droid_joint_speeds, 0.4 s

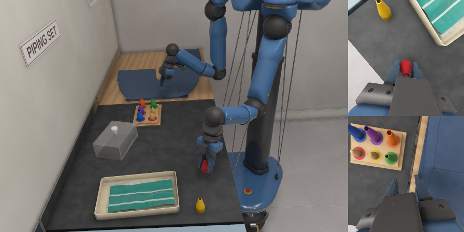R joints 19 -9 139 0 -111 -8, 378 -318 917, 29 -10 -95, -20 -98 4, 46. L joints 16 15 101 0 -100 0, 552 351 868, 25 8 -96, 27 -96 0, 33. Torso joints 656. Base. Camera 1080 1098 1692, -40 -75 -53, -86 51 -6

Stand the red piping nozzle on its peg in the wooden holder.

[0.00, 0.00, 0.00, 0.00, 0.00, 0.00, 0.51, -0.47, -0.11, 0.21, 0.00, -0.09, 0.06, 0.71, 0.000, 0.000, 0.000, 0.000]
